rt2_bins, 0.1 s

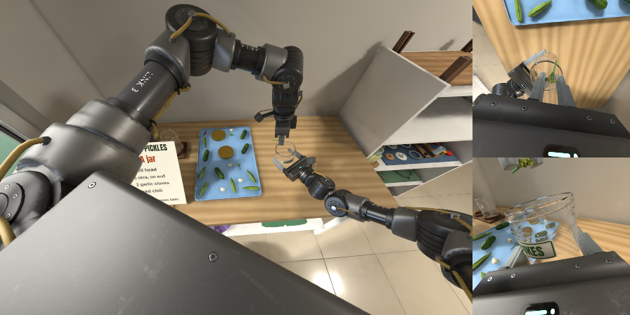R 607 30 140, 53 84 -14, 84 -50 19, 83. L 590 58 252, 11 -14 -98, 97 24 7, 23. Base. Head 26 53. Camera 116 32 720, 54 26 -80, 43 -90 0

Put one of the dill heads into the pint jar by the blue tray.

0 128 128 128 128 128 128 93 128 124 122 127 127 127 212 128 128 128 128 128
